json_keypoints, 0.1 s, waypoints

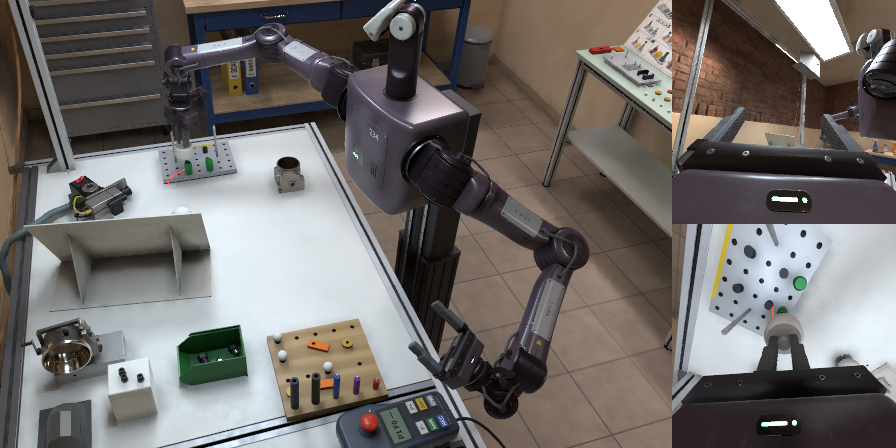R 406 -652 156, 5 -2 -100, -38 92 -4, 17. L 250 443 319, 45 -69 57, -84 -55 0, 110. Base. Camera 828 1052 1282, -38 -65 -65, -88 48 3
{"right": {"points": [399.8, -649.8, 275.3, 413.4, -669.2, 156.2, 399.3, -634.9, 154.8]}, "left": {"points": [196.4, 525.9, 251.1, 195.9, 407.7, 319.2, 304.9, 478.6, 319.1]}, "base": [0.0, 0.0, 0.000]}

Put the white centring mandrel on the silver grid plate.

{"right": {"points": [378.4, -677.8, 263.9, 392.0, -694.4, 144.9, 380.7, -668.1, 143.4]}, "left": {"points": [196.3, 526.2, 251.3, 196.0, 407.9, 319.3, 304.9, 478.8, 318.8]}, "base": [-0.3, 0.1, 0.000]}
